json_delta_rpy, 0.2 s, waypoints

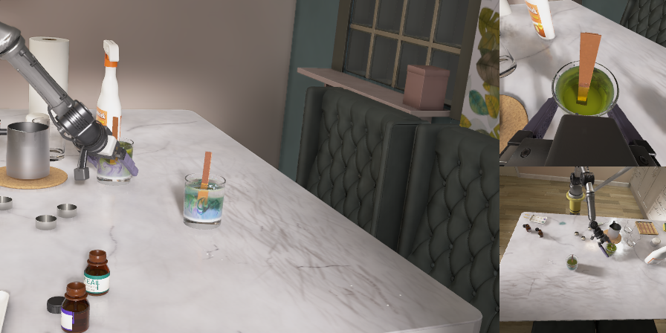R 444 465 33, 24 75 -61, 95 -31 0, 77. Camera 665 -1114 514, 5 96 -28, 100 -2 9

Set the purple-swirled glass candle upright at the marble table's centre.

{"arm": {"position": {"x": 0.3, "y": 0.3, "z": -3.8}, "rotation": {"roll": 0.1, "pitch": -0.1, "yaw": 0.0}, "grip": 0.83}}
